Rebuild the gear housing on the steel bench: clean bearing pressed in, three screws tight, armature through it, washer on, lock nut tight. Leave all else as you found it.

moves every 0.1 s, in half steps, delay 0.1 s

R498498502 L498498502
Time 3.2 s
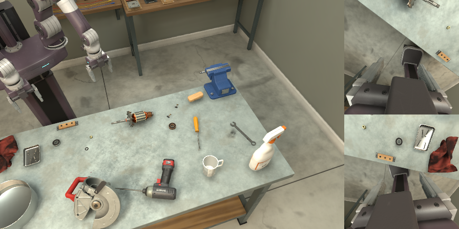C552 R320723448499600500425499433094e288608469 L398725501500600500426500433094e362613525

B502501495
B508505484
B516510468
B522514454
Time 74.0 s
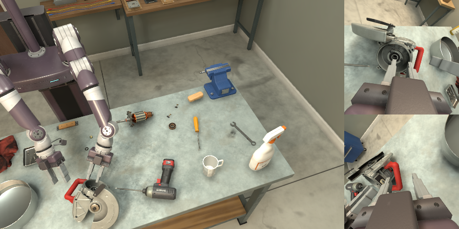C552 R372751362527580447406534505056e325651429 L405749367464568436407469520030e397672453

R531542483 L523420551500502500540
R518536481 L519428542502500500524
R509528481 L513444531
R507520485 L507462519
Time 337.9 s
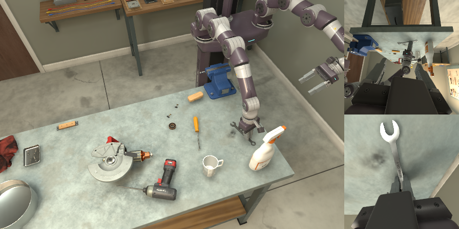C552 R584777431510599486583500555010e562680494 L648721465424563483514490401080e661668534

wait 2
R500488502
R500474502
R498450502498500500500
R497428504496500499500
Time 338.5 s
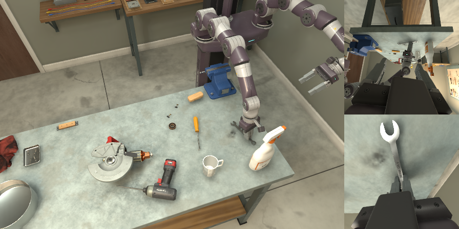C552 R584775431510599486583500555010e562678494 L648721465424563483514490401080e661668534

R500404502494500499500
R500388500492498497500
R500378500491498496500
R500376498487500496500
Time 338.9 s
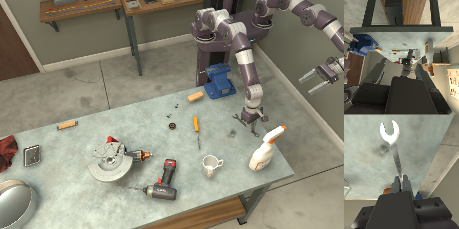C552 R584755430511598481583501556010e560662498 L648721465424563483514490401080e661668534

R500392498483500495500
R500410498481500493500
R500440498483502493500
R498466500489500496500
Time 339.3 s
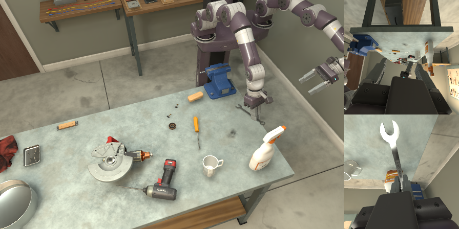C552 R585732430515594469583505556010e558645507 L648721465424563483514490401080e661668534

R498484500494500499500
hold
hold
hold
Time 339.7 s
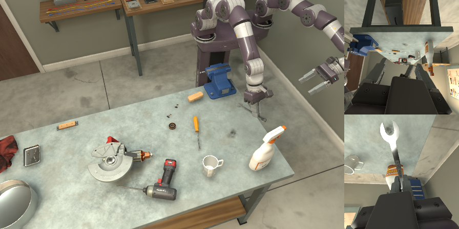C552 R584728429517592464583506555010e557641509 L648721465424563483514490401080e661668534

hold
B500497500
B500492500
B500486500
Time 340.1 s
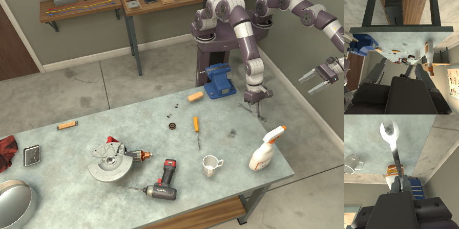C552 R584728429517592464583507555010e556641509 L648721465424562483514490401080e661668534

B500480500
B500474500
B501468499
B501464499
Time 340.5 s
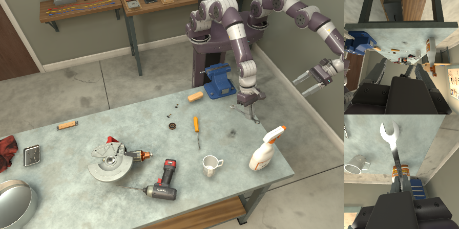C552 R575728426517592464583506555010e548641506 L639721462424563483514490401080e653668532

B500458500
B500454500
B501450500
B501446499
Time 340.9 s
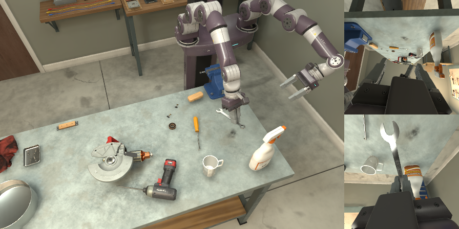C552 R556728420517592464584506555010e531641500 L620721456424563483514490401080e636668526

B500441499
B500438499
B501435500
B501434500
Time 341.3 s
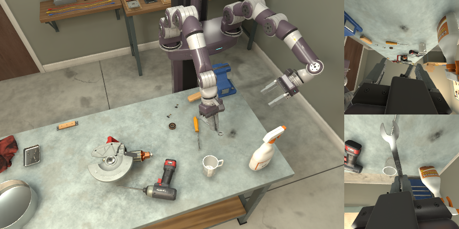C552 R531728411517592464584507554010e507641492 L595721447424562483513490401080e611668517

B501431499
B501429499
B500428499
B500427499
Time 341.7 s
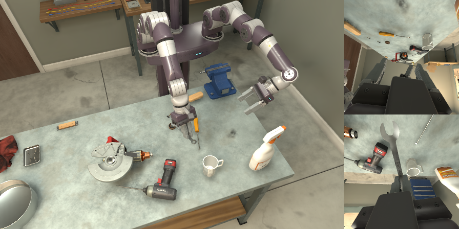C552 R501728401517592464584506554010e478641482 L566721437424563483513490401080e583668507

B501427499
B501428499
B501429500
B501430500
